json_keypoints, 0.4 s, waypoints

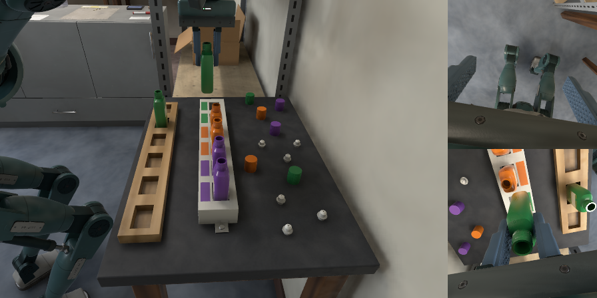R 432 -467 211, -1 0 -100, -74 68 1, 28. L 398 124 319, 0 0 -100, 0 -100 0, 110. Base. Camera 16 -906 420, 59 54 -60, 69 -72 3
{"right": {"points": [432.9, -466.8, 330.5, 449.6, -482.6, 210.3, 414.5, -450.4, 210.7]}, "left": {"points": [397.9, 123.8, 439.3, 398.2, 58.8, 319.3, 398.0, 188.8, 319.3]}, "base": [0.0, 0.0, 0.000]}

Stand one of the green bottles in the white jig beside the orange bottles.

{"right": {"points": [470.1, -455.7, 271.8, 485.8, -469.8, 151.9, 455.3, -441.4, 151.8]}, "left": {"points": [397.9, 123.8, 439.4, 398.1, 58.7, 319.4, 397.9, 188.7, 319.3]}, "base": [-0.1, 0.1, 0.000]}
